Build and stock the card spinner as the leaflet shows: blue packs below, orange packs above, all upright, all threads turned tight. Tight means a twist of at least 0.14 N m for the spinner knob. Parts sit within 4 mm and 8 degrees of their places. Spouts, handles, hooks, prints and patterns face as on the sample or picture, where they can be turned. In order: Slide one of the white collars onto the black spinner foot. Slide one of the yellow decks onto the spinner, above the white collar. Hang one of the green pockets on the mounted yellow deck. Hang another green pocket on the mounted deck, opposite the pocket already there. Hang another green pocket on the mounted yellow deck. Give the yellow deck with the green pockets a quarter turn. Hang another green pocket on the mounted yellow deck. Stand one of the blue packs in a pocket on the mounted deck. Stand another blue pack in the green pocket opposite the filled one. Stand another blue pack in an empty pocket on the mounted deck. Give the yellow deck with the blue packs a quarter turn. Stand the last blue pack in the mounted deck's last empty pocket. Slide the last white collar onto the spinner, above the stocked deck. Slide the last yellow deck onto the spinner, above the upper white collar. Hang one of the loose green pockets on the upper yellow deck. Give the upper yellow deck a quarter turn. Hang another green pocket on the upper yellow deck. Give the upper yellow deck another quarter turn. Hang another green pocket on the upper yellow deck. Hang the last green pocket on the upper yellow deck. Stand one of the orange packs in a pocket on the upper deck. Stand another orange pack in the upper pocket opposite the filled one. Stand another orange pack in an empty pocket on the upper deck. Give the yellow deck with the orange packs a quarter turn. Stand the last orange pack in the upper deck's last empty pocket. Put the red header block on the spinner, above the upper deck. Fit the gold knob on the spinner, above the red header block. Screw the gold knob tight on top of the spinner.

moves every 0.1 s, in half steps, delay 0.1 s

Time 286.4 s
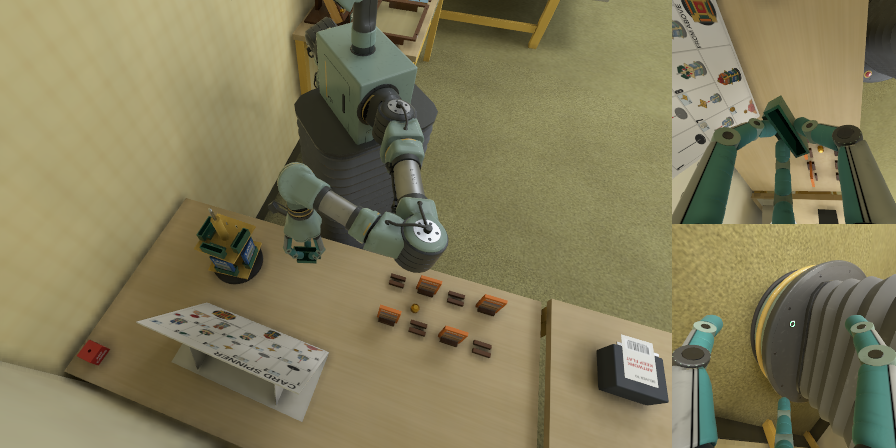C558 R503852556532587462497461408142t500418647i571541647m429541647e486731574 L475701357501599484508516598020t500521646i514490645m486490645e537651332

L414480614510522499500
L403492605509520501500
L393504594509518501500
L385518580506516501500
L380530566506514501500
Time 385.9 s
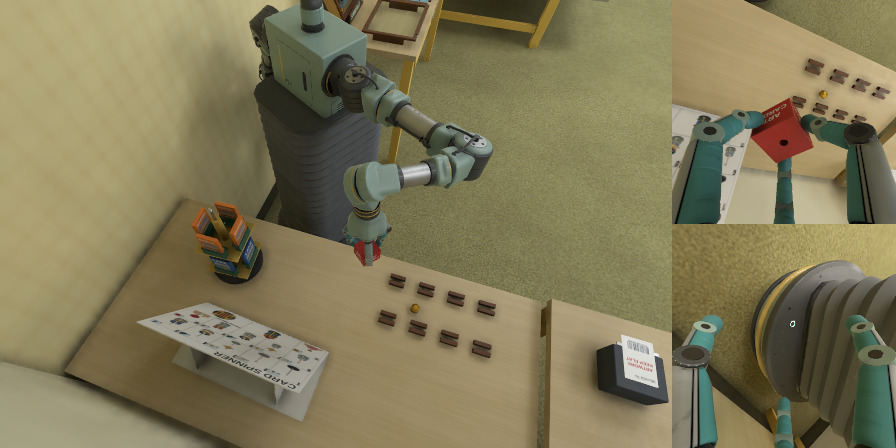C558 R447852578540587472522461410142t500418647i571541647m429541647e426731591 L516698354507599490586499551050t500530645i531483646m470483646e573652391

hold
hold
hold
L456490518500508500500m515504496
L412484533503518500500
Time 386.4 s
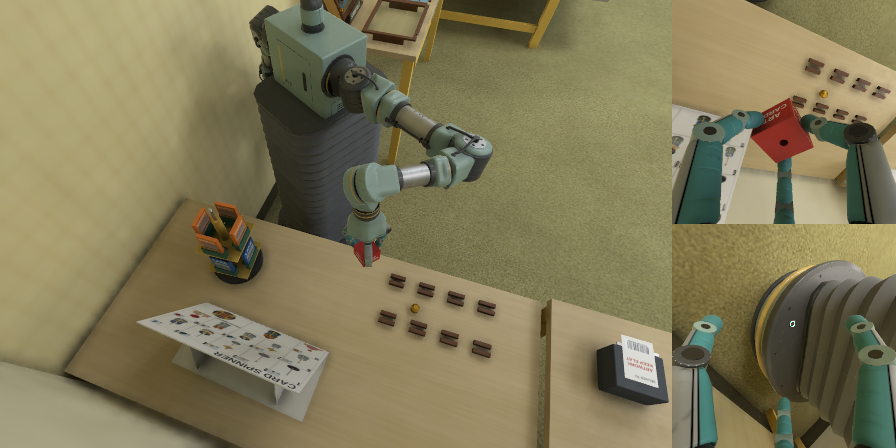C558 R447852578540587472522461410142t500418647i571541647m429541647e426731591 L516698354507599490586499551050t500530645i531483646m470483646e573653391

L379480542503524500500
L375480541503526500500
L368476539503526500500
Re500500500 L361472540504528501500i484503496e372498437
L355466540504530501500e365476447
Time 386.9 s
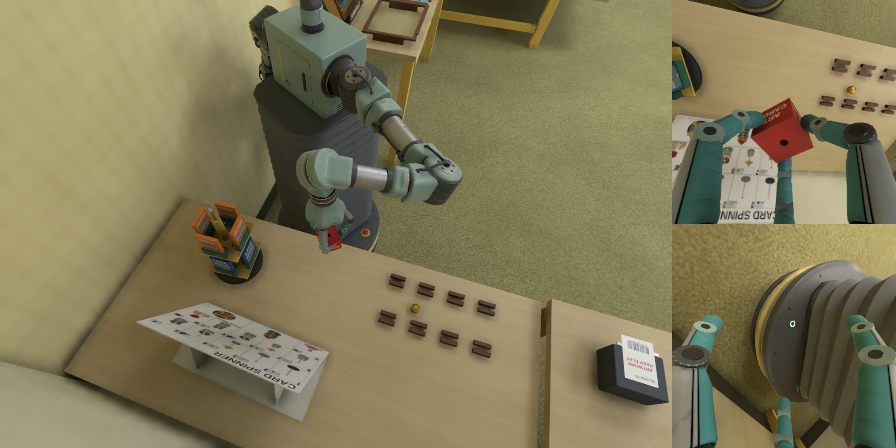C558 R447852578540587472522461410142t500418647i571541647m429541647e426731591 L488694362506599491594498533050t500530645i531483646m470483646e554657377

L355460537504532501500e368456458
L357454533501532501500e360456468
L358450529501530501500e362448481
L360444525503530503500e364444492
L361440521503530503500i484504495
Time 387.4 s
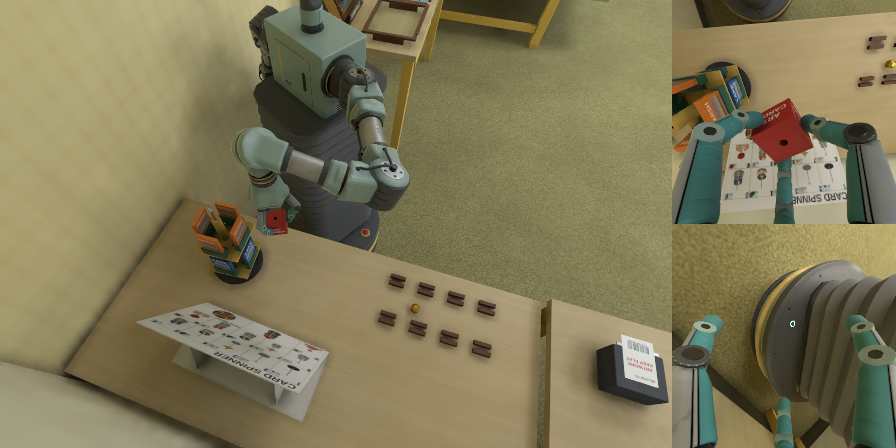C558 R447852578540587472522461410142t500418647i571541647m429541647e426731592 L454685370503600492600497509050t500530645i531483646m469483646e522649368

L361436518503532503500
L363438516501532501500
L364440515501532501500
L371450514500530503500
L389470512501524504500
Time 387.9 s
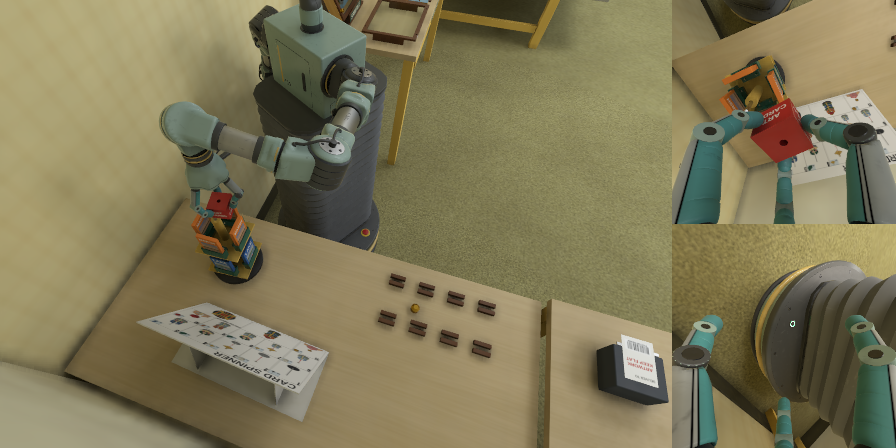C558 R447852578540587472522461410142t500418647i571541647m429541647e426731592 L422671373501600495599498484050t500530645i530483646m469483646e491635371

L412496510501520504500t500497499
L448526506500512503500
L476550501
L497552500500502500500
L503540500
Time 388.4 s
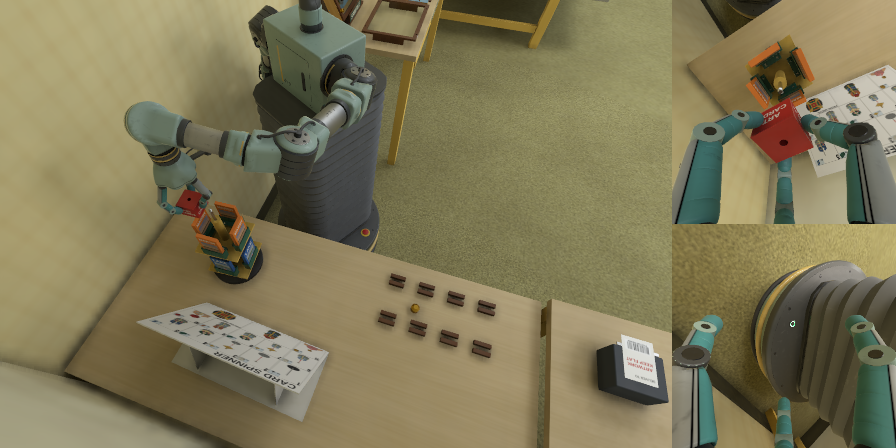C558 R447852578540587472522461410142t500418647i571541647m429541647e426731592 L406676375499600495596499473050t500530645i530483646m469483646e475636377

L503520500
L503508500
L503500500499500501500
Lm516503496
hold
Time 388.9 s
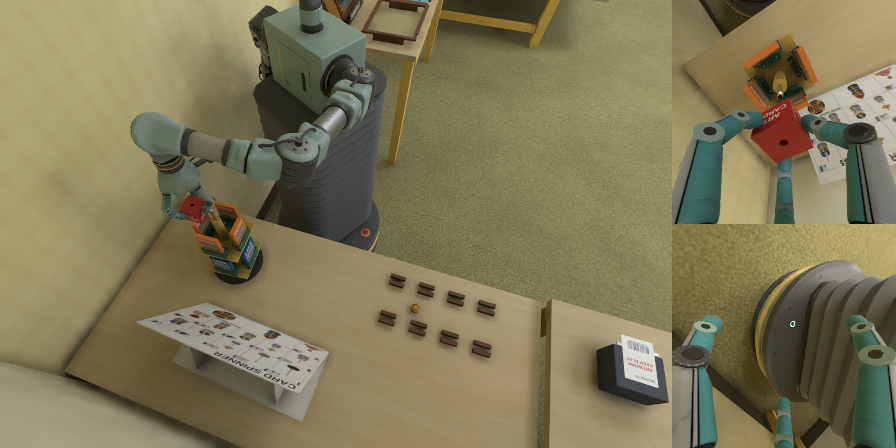C558 R447852578540587472522461410142t500418647i571541647m429541647e426731592 L406679375499600495596500472050t500530645i530483646m469483646e475638376

L503496500
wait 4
L513498513499500501500
L522498523496500501500
L529498530491500503500
L529498530491500503500
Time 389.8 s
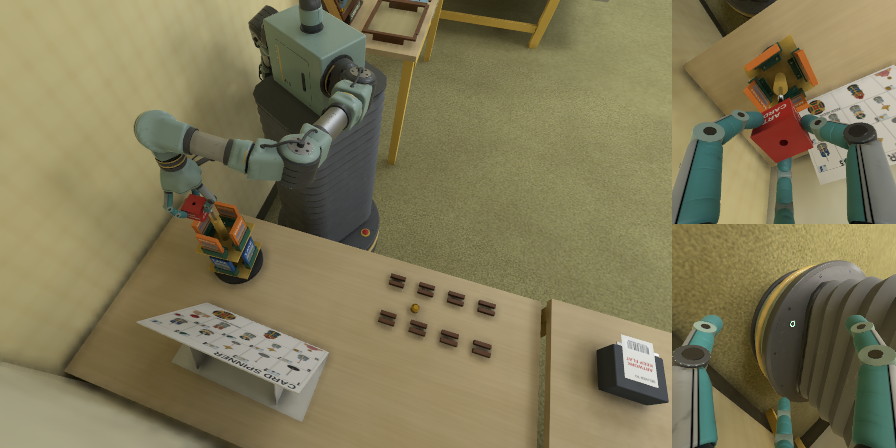C558 R447852578540587472522461410142t500418647i571541647m429541647e426731592 L408679377498600493596500472050t500530645i531483646m469483646e478639375

L524500527
L518500519
L510502510499500501500
L504502504m516504495
L501504501
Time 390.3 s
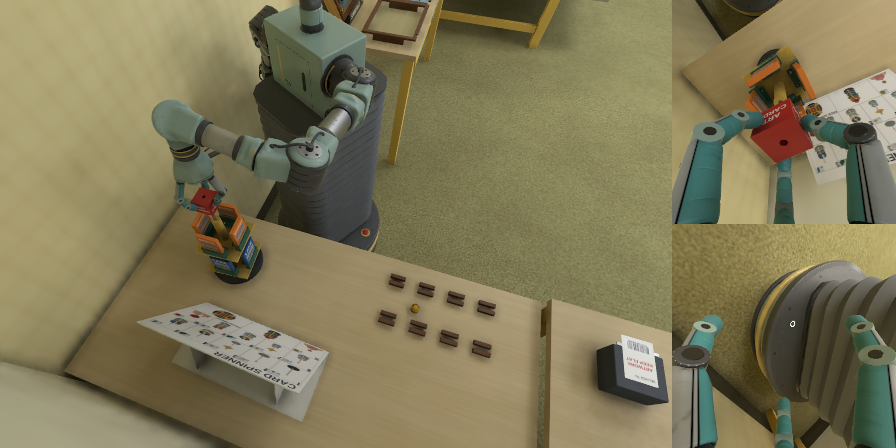C558 R447852578540587472522461410142t500418647i571541647m429541647e426731592 L412680382497599489596500472050t500530645i531483646m469483646e480640374

L503504500
L503504500
L503506500
L503506500
L503506500
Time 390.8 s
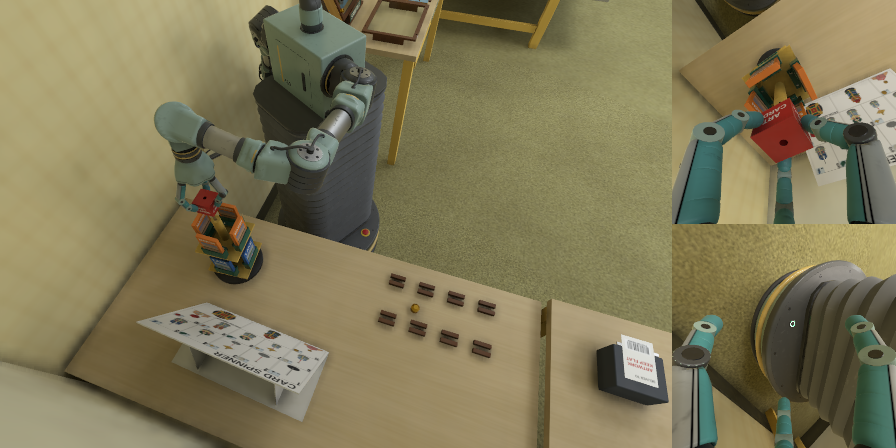C558 R447852578540587472522461410142t500418647i571541647m429541647e426731592 L412682382497599489596500472050t500530645i531483646m470483646e480641373

hold
L503502500i485503496m515503496
hold
hold
L503490500
L501482499
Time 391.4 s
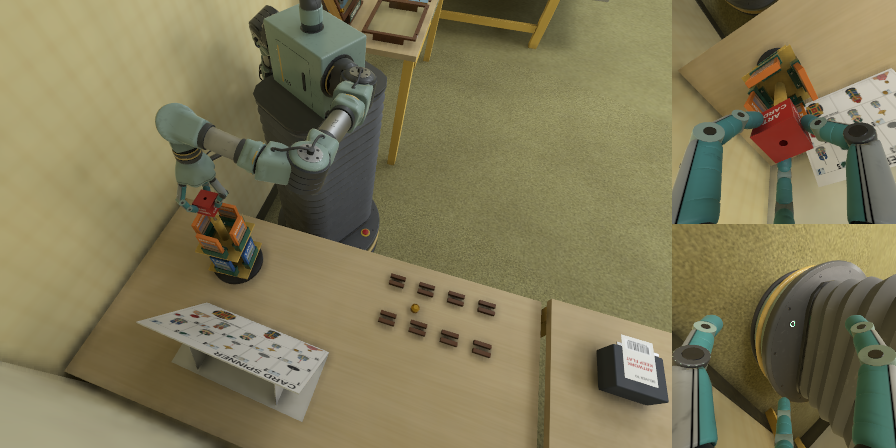C558 R447852578540587472522461410142t500418647i571541647m429541647e426731592 L412682382496599489596500472050t500530645i531483646m470483646e481641373

L490476487i484504495
L479478478
L471486470
L471494470
L478500474
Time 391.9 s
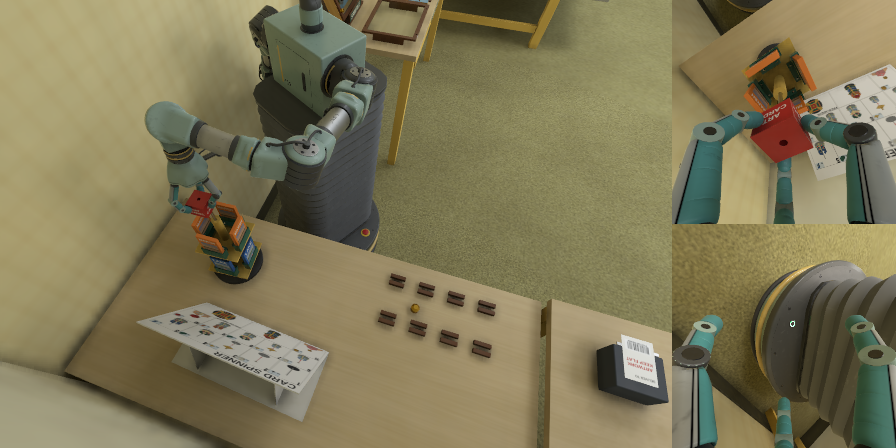C558 R447852578540587472522461410142t500418647i571541647m429541647e426731592 L408679377497599490596500472050t500530645i531483646m470483646e477638375

L485502484
L494502491
hold
L503498500
Lt500498499
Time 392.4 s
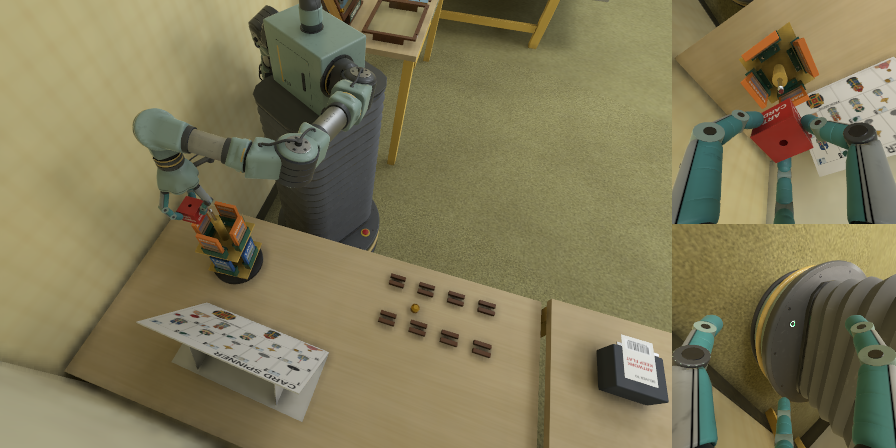C558 R447852578540587472522461410142t500418647i571541647m429541647e426731592 L405679374497599489596500472050t500530645i531483646m470483646e475638376

hold
Li484503495
hold
hold
L506498500
hold
hold
hold
L503498500
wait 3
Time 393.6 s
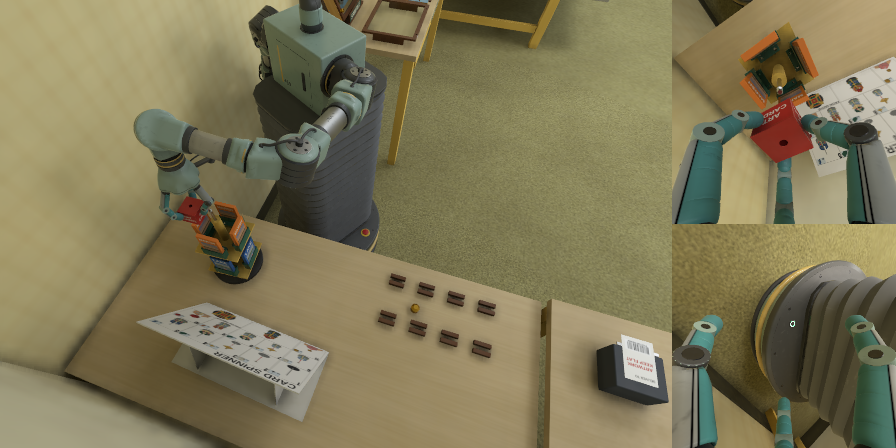C558 R447852578540587472522461410142t500418647i571541647m429541647e426731592 L405680374497599489596500472050t500530645i531483646m470483646e475638376

hold
L514496512t500498500
L524496522
L533496532
L532498533
L526498527
L518500519
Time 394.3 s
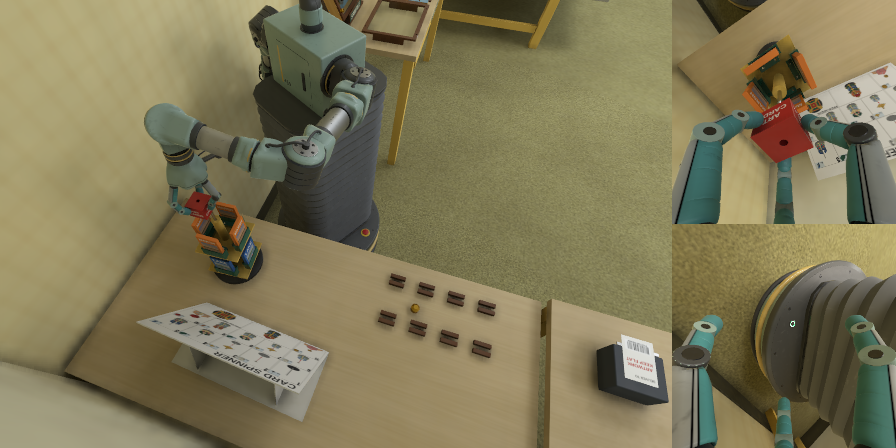C558 R447852578540587472522461410142t500418647i571541647m429541647e426731592 L410679379497599489596500472050t500530645i531483646m470483646e479639374

L510502510
hold
L504504501
L503504500
L503506500
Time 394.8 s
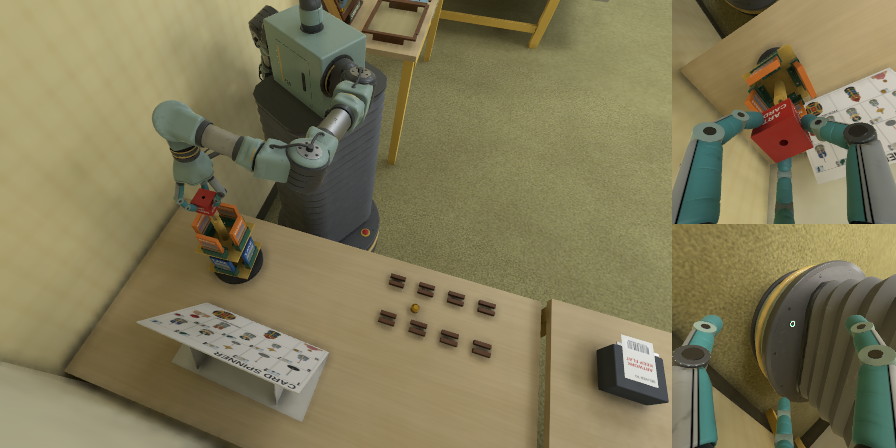C558 R447852578540587472522461410142t500418647i571541647m429541647e426731592 L412681381497599489596500472050t500530645i530483646m470483646e480640374

L503506500
L501506501
L503506500
hold
hold
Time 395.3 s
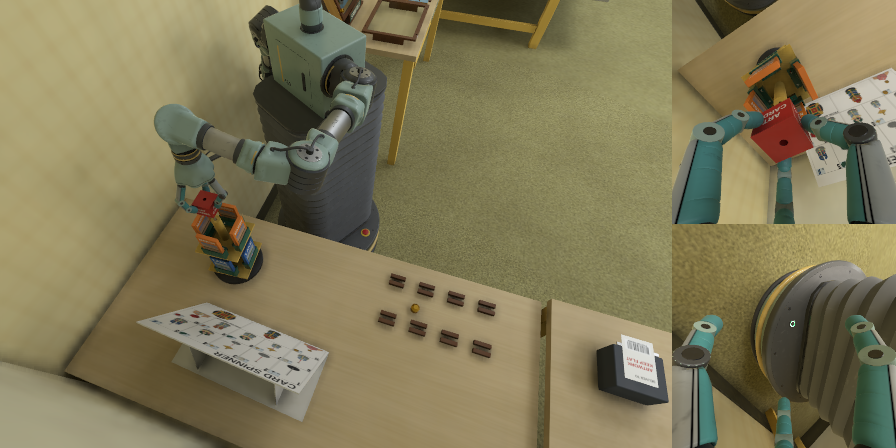C558 R447852578540587472522461410142t500418647i571541647m429541647e426731592 L412683381497599489596500472050t500530645i530483646m470483646e480641373

hold
L503514503
L501530501
L503546500
L503548500m516503495
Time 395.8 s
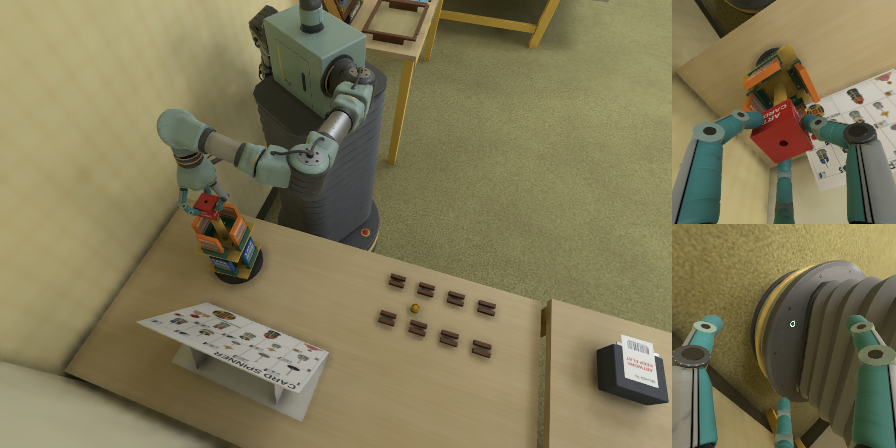C558 R447852578540587472522461410142t500418647i571541647m429541647e426731592 L412687381497599489596500472050t500530645i530483646m470483646e481645373

L504542501
L501532501i485503496m516503496
L503520500m515503496
L503510500
L503504500i484504495m516503495
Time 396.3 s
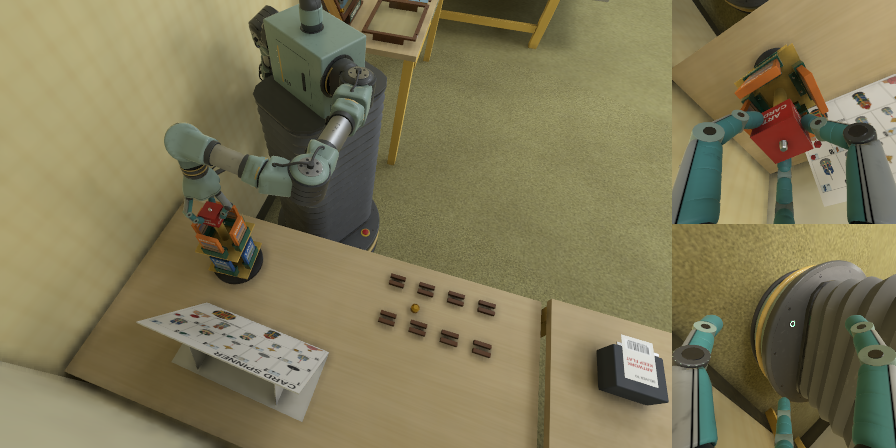C558 R447852578540587472522461410142t500418647i571541647m429541647e426731592 L412695381497599489596500472050t500530645i531483646m470483646e481650372

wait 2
Li485503496m515503496
hold
Li489503497m511503497
Lt500499500i496501499m504501499
Lt500501500i501500500m499500500
Lt500502500i502499500m498499500
Lt500504500i502498500m498498500
Lt500505500i503498500m497498500
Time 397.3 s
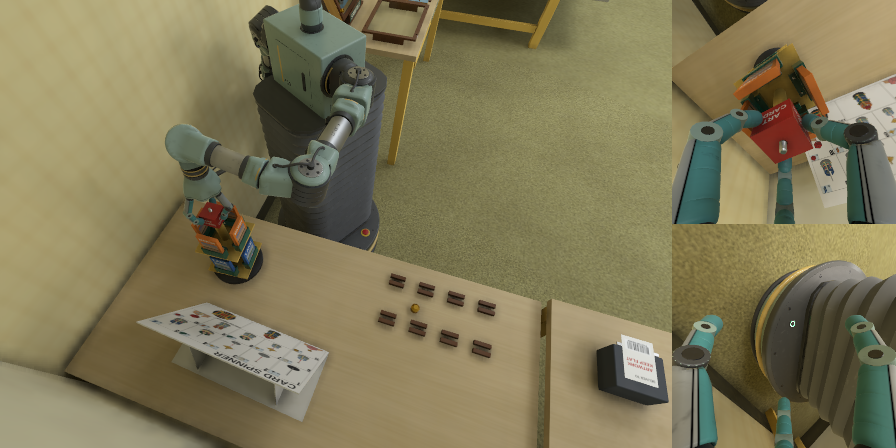C558 R447852578540587472522461410142t500418647i571541647m429541647e426731592 L412695381497599489596500472055t500532646i533482646m467482646e481650372

Lt500507500i504497500m496497500
Lt500506501i502498501m498498501
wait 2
Lt500501500
hold
L501496501
L503492503
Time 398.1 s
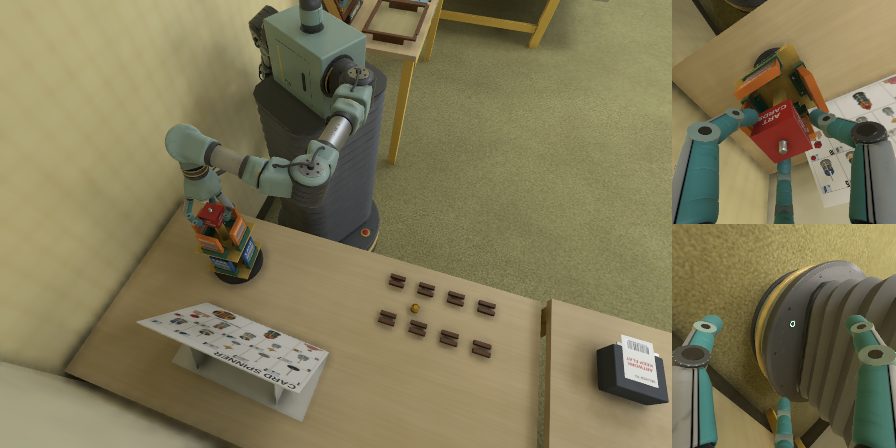C558 R447852578540587472522461410142t500418647i571541647m429541647e426731592 L412695381497599489596500472066t500541646i536479647m464480647e481650372

L503486503
L503480500
L503474500
L503472500
L501472501
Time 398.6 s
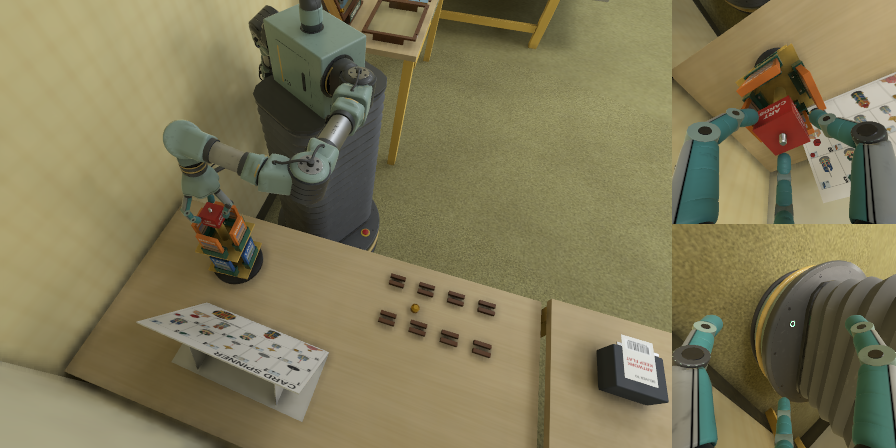C558 R447852578540587472522461410142t500418647i571541647m429541647e426731592 L412692381497599489596500472066t500541646i536479647m464480647e481648372

L503480500
hold
L503496500
hold
hold
L511484500t500492501i492504500m508504500
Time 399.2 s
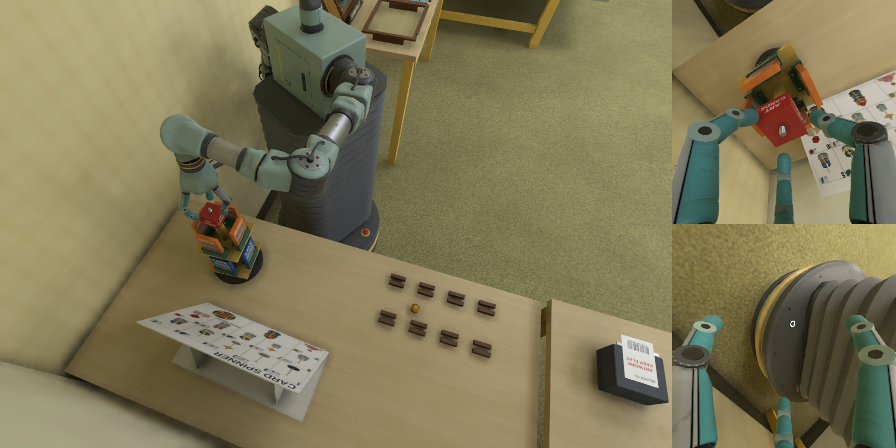C558 R447852578540587472522461410142t500418647i571541647m429541647e426731592 L412689381497599489596500472066t500541646i536479647m464480647e481646373

L524470499t500498500i497502499m503502499
L554466490501500501500t500494499i492505498m508505498
L585474479t500494500i495503500m505503500
L617492465503500500500t500495500
L634510460t500499501i500500501m500500501
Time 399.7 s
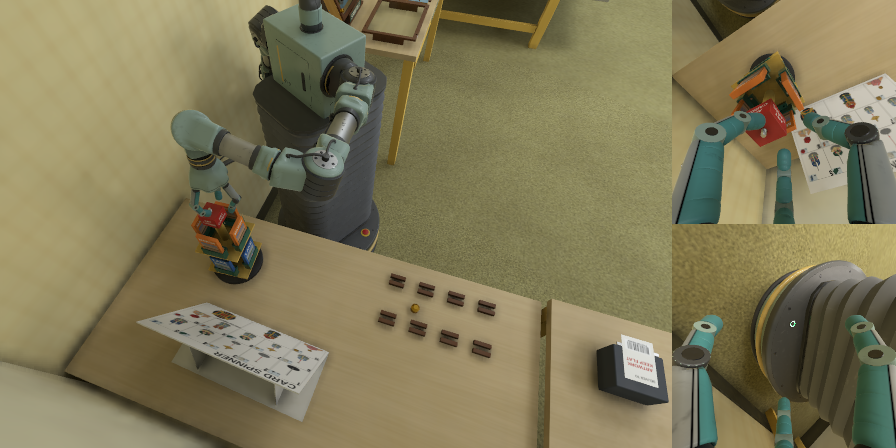C558 R447852578540587472522461410142t500418647i571541647m429541647e426731592 L425684378496599490596501472047t500531647i527484647m473484646e494643369

L641532455t500496499i494503499m506503499
L639544454501500499500t500499500i499500500m501500500
L638552453t500496499i495503499m505503499
L636558454503500497500t500501500i501499500m499499500
L634562454t500501500
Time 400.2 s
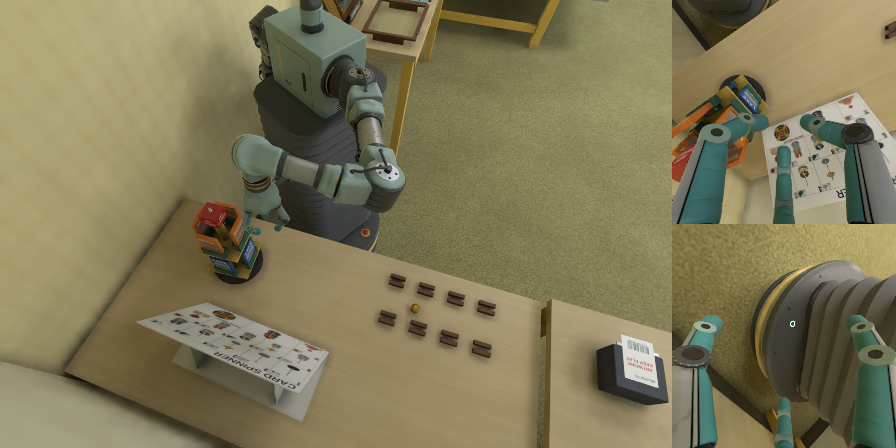C558 R447852578540587472522461410142t500418647i571541647m429541647e426731592 L457694367497600491596501472040t500529646i524486646m476486646e527651368

L632564455503502497500
L631564457
L631566457501502499500
L631568460503500500500
L629570461504502499500
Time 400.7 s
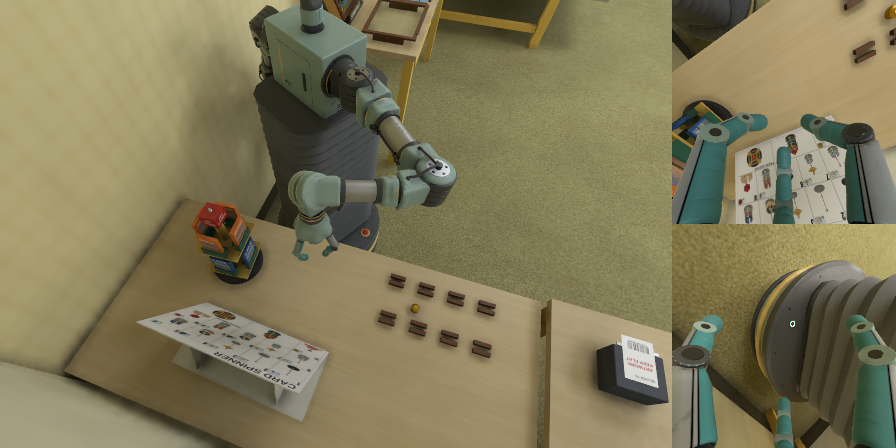C558 R447852578540587472522461410142t500418647i571541647m429541647e426731592 L487710357497600494596501471044t500530646i526485646m474485646e556657378

L629570464
L629572464503502497500
L629574467503502497500
L628574468504502499500
L626576469504502499500
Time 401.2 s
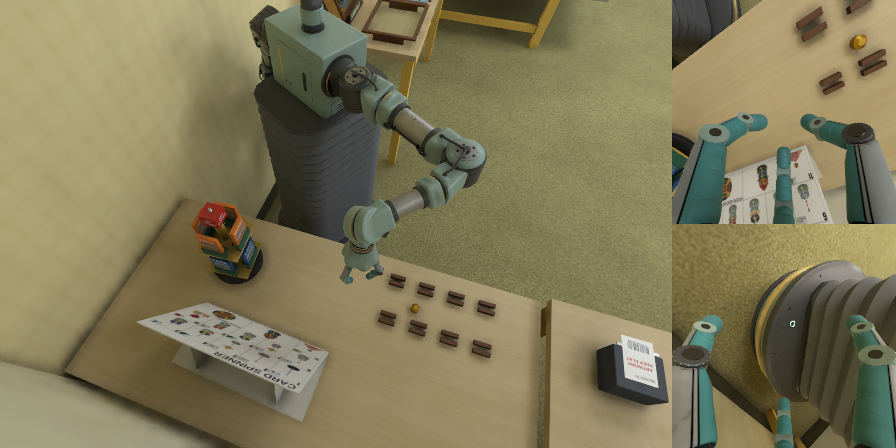C558 R447852578540587472522461410142t500418647i571541647m429541647e426731592 L517727348499600497595501469044t500530646i526485646m474485646e573655391

L626576469504502499500
L623574472
L619570474501500499500
L606562478e510506507
L594554482e504510501
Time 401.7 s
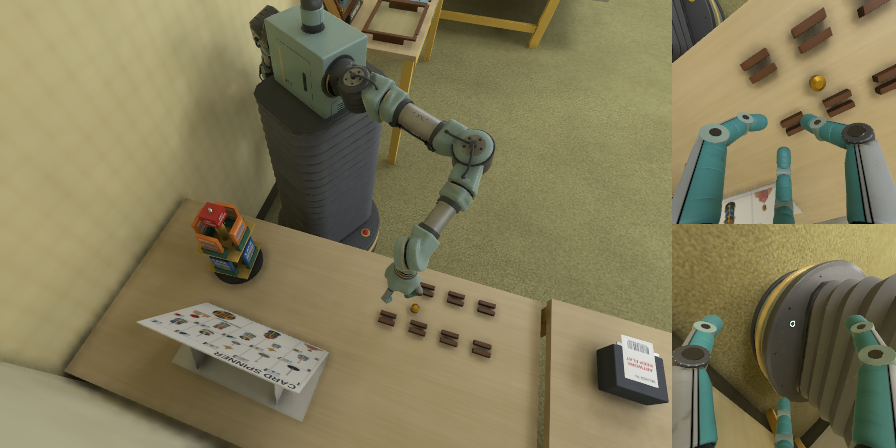C558 R447852578540587472522461410142t500418647i571541647m429541647e426731592 L545745342499600500595501469044t500530646i526485646m474485646e577654395

L577544484e501512499
L561536488
L537530495
L516526499
L503516503
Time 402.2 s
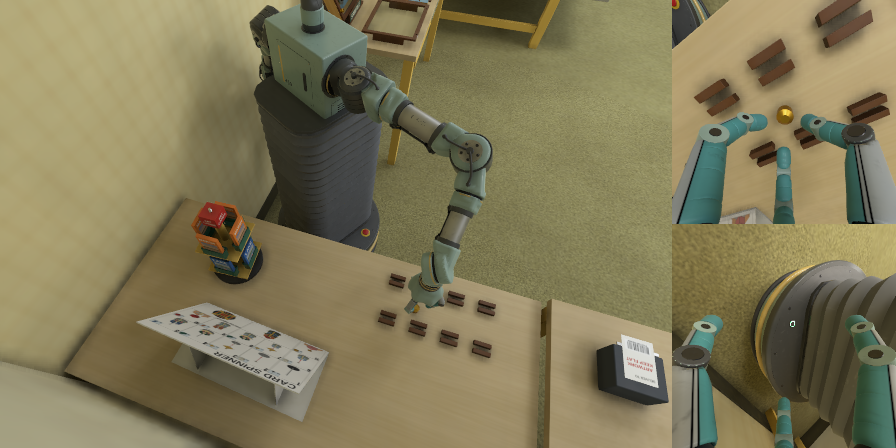C558 R447852578540587472522461410142t500418647i571541647m429541647e426731592 L557754339499600500595501469044t500530646i526485646m474485646e577656395

L499506501
hold
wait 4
L497496503
L496496504
hold
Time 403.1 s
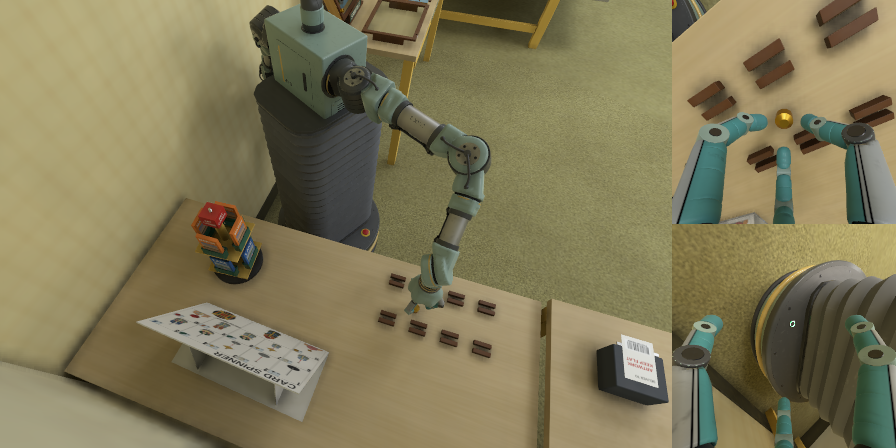C558 R447852578540587472522461410142t500418647i571541647m429541647e426731592 L557755339499600500595501469044t500530646i526485646m474485646e576657394

hold
hold
L499474501500502500500
L497448500
L493418498
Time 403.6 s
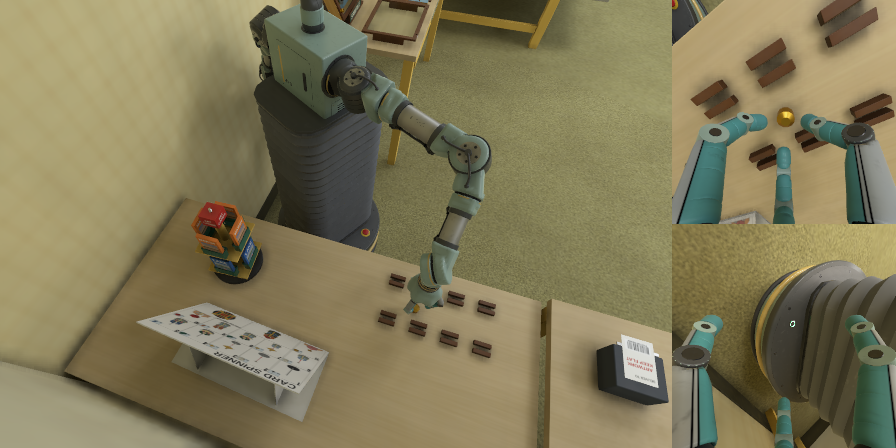C558 R447852578540587472522461410142t500418647i571541647m429541647e426731592 L556752339499600500595501468044t500530646i526485646m474485646e577656395

L486396500
L480374497500502500500
L475358494e514480517
L472350494500504500500e507480510
L472346494501504501500e501482504
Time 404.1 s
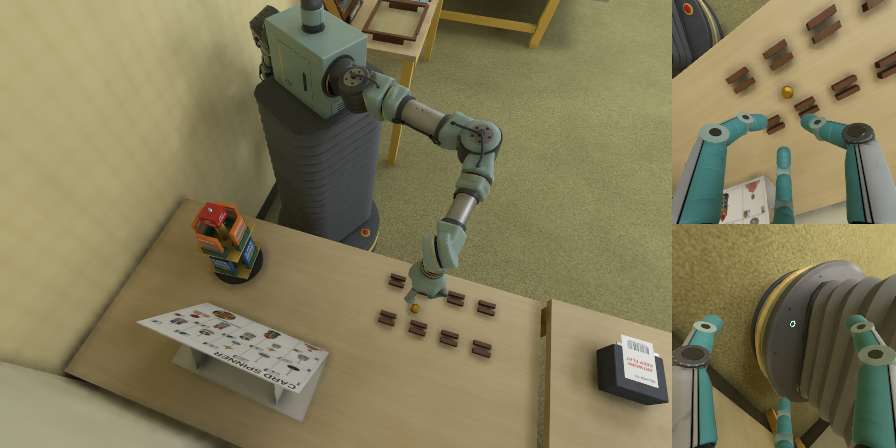C558 R447852578540587472522461410142t500418647i571541647m429541647e426731592 L553727338499600500594500467044t500530646i526485646m474485646e581651399

L472346500500512503500
L473346507500520506500
L477352519498536510500
L481358532497550511500
L489370547493566515500e515464527
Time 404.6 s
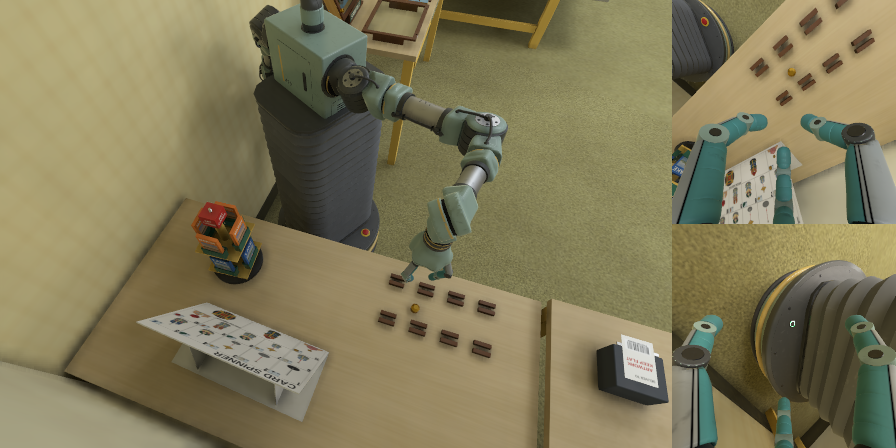C558 R447852578540587472522461410142t500418647i571541647m429541647e426731591 L546690339494600499585505448044t500530646i526485646m474485646e582644401

L493386556490576518500
L499406565487584521500
L505422568484588521500
L507436571481590521500
L510448571476590521500e537492570
